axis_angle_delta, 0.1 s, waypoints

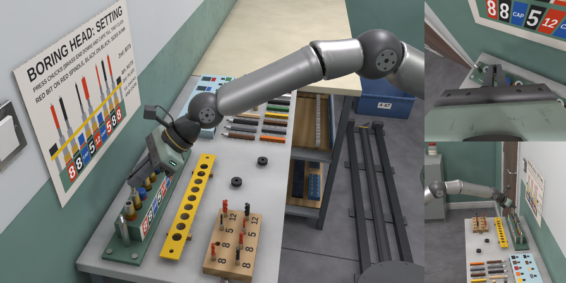R 841 300 966, 66 38 -64, 50 -87 0, 6. Base. Camera 527 861 1515, 19 -79 -59, -97 -22 -2

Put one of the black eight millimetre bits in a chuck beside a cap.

position: 0.0 0.0 -1.1; gripper: 0.0
base: 0.0 0.0 0.0
